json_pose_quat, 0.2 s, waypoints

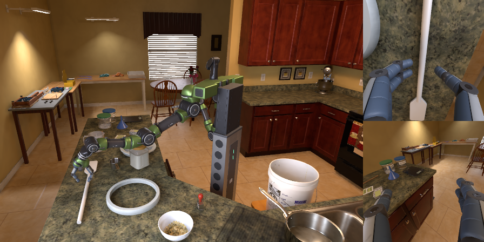R 561 -231 1163, 96 0 -28, 0 -100 0, 126, tips 0 -75 146, 12 74 147, -12 74 147. L 338 937 1012, 0 0 -100, 63 78 0, 44, tips 0 31 145, 12 -30 147, -12 -30 147. Base. Camera -906 1569 1859, 58 -74 -35, -78 -62 1
{"right": {"position": [0.561, -0.231, 1.163], "rotation": [0.001, -0.799, -0.001, -0.601], "gripper": 0.126, "thumb": [0.000, -0.075, 0.146], "index": [0.012, 0.074, 0.147], "middle": [-0.012, 0.074, 0.147]}, "left": {"position": [0.338, 0.937, 1.012], "rotation": [0.001, 0.332, 0.943, 0.001], "gripper": 0.044, "thumb": [0.000, 0.031, 0.145], "index": [0.012, -0.030, 0.147], "middle": [-0.012, -0.030, 0.147]}, "base": [0.000, 0.000, 0.000]}

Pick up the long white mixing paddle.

{"left": {"position": [0.338, 0.938, 1.011]}}
